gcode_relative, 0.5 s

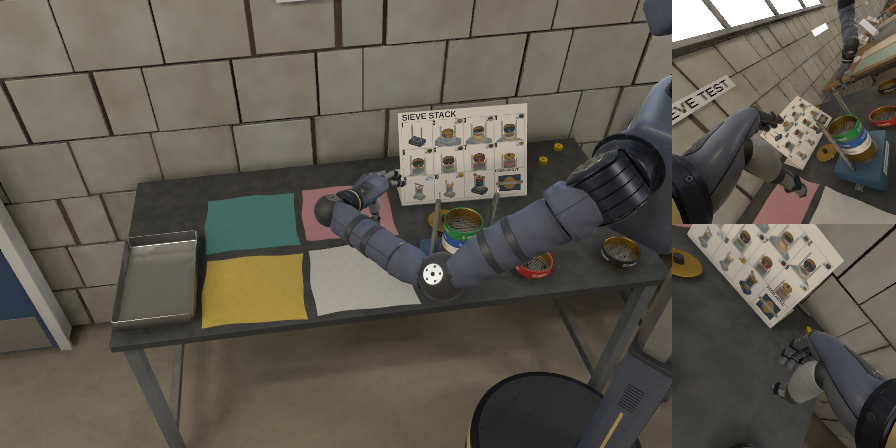R 276 -365 148, 0 1 -100, 91 -41 0, 26, tips 15 26 124, 21 67 125, 4 68 125, -13 68 121, -28 70 109. L 552 205 331, 2 -58 -82, -3 82 -58, 96, tips 15 12 123, 21 -106 124, 4 -106 125, -13 -107 122, -28 -104 102. Base. Camera -143 1088 1324, 51 -51 -69, -73 -69 -3

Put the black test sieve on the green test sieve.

T1 G91 G1 X-93.3 Y-1.8 Z-52.0 A0.0 B0.0 C0.0 S26.3
